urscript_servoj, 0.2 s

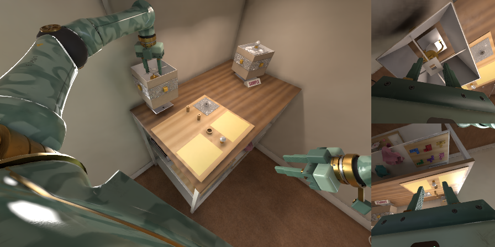R joints 31 39 -25 123 102 -107 13, 424 -145 167, 18 55 -81, -94 33 1, 46. L joints 100 50 -94 55 128 -111 65, 570 469 233, 1 1 -100, 41 -91 -1, 50. Torso joints 360. Base. Camera 125 38 571, 55 32 -77, 50 -87 0
servoj([0.5487, 0.6740, -0.4348, 2.1443, 1.7863, -1.8651, 0.2238]) # right
rq_move(149) # right
servoj([1.7485, 0.8778, -1.6349, 0.9679, 2.2294, -1.9302, 1.1314]) # left
rq_move(138) # left
set_torso([0.360])
set_base([0.000, 0.000, 0.0000])

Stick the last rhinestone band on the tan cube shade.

servoj([0.5478, 0.6744, -0.4338, 2.1435, 1.7866, -1.8645, 0.2221]) # right
servoj([1.7458, 0.8855, -1.6298, 0.9690, 2.2220, -1.9196, 1.1206]) # left
rq_move(162) # left
set_base([0.000, 0.000, -0.0002])
